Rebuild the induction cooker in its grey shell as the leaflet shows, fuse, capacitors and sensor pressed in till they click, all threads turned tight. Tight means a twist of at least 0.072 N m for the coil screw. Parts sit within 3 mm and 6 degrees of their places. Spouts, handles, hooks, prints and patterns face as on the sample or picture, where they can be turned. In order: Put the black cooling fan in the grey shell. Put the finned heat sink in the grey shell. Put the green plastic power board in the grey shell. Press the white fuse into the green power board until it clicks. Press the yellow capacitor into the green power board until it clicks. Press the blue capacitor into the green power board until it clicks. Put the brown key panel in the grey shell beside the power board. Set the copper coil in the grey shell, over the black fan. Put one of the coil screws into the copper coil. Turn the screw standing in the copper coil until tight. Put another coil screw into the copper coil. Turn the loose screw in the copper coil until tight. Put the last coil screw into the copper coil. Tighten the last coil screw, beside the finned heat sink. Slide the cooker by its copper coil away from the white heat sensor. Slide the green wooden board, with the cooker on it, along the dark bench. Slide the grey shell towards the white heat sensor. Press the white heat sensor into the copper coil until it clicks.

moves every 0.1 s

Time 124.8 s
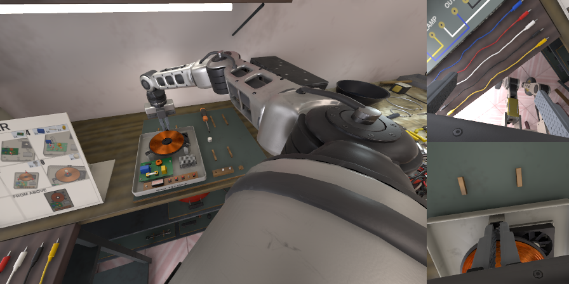C545 R444603378500600500597500525008e506530346 L382551228500600500561500579110e407486161 E448545

R501500500500556500500
R501500500500556500500e501496500
R501500500500556500500
R501500500500556500500
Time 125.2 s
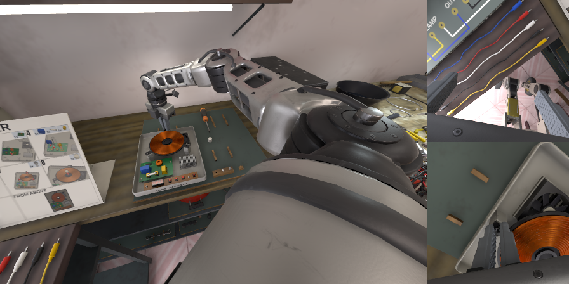C545 R444603378500600500583500444008e506529346 L382552228500600500561500579110e407487161 E448545

R501500500500556499500e498497500
R501500500500556499500
R501500500500555499500
R501500499500555500500
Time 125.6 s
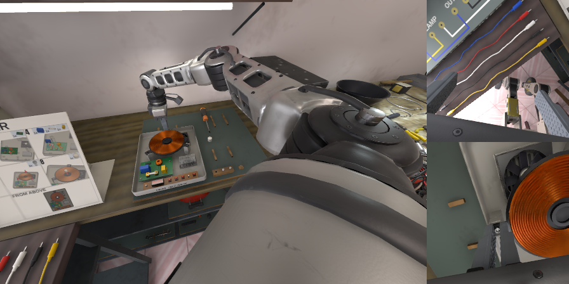C545 R444602378500600500513500401008e505528346 L382551228500600500561500579110e407486161 E448545

R502500499500556500500e499496500 Le499500500
R502500499500556499500
R501500499499556499500
R501500499499555500500e498497499 Le500500500
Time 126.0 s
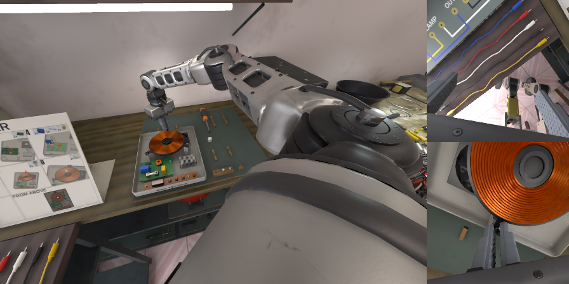C545 R444603378500600500434500425008e505527346 L382551228500600500561500579110e407487161 E448545

R501500499500555500500
R501500499500556499500
R501500498499556500500e499495499
R501500498500552500505
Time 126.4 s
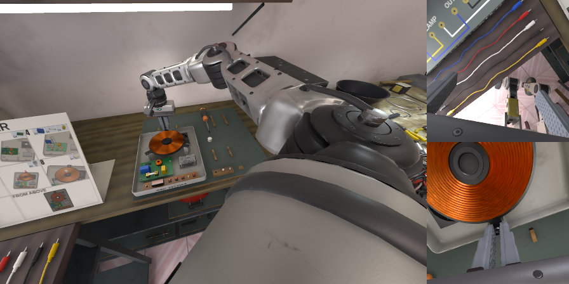C545 R444603378500600500400500498008e504525346 L382551228500600500561500579110e407487161 E448545

R501500498500533500500
R500500499500512500500
hold
R499500500499496500500
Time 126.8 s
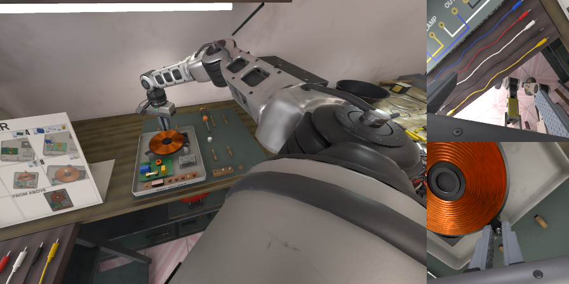C545 R444603378500600500404500528013e504525346 L382551228500600500561500579110e407487161 E448545

R500498500499476500500
R500497500500455500500
R500498500500446500500e501500500
R500499500500445500500
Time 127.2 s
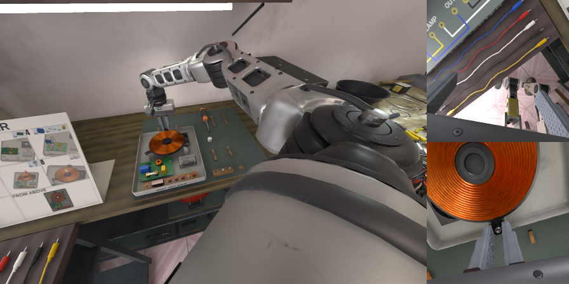C545 R444602378500600500404500472013e505526346 L382551228500600500561500579110e407487161 E448545

R500499500500445500500
R501501500500444500500
R500500500500444501500e501502501
R500500500500445500500
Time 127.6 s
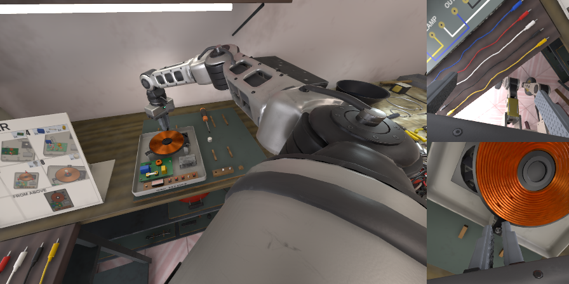C545 R444602378500600500448500415013e506527346 L382551228500600500561500579110e407487161 E448545

R500500500500445500500
R500500500500444500500e500502501
R500500500500444500500
R500500500500444500500
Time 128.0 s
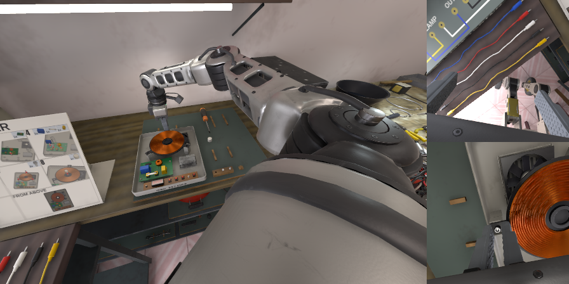C545 R444602378500600500539500408013e506528346 L382551228500600500561500579110e407487161 E448545

R500500500500444500500e500501500 Le500500501
R500500500500445500500
R500500500500445500500
R500500500500444500500e501500500
